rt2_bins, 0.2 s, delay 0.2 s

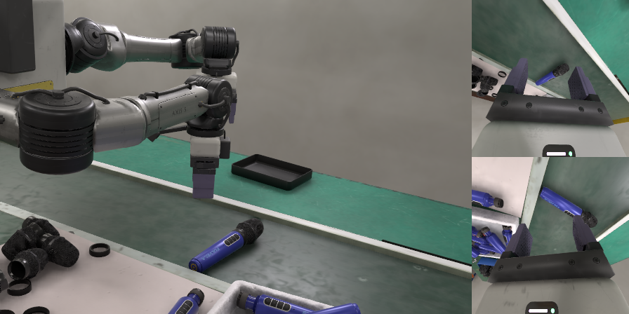R 457 125 173, 0 0 -100, -55 83 0, 72. L 325 379 233, 0 0 -100, 86 52 0, 72. Camera 985 -750 581, -44 84 -32, 87 48 7

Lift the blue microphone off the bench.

0 130 136 113 127 129 167 60 128 128 128 128 128 64 60
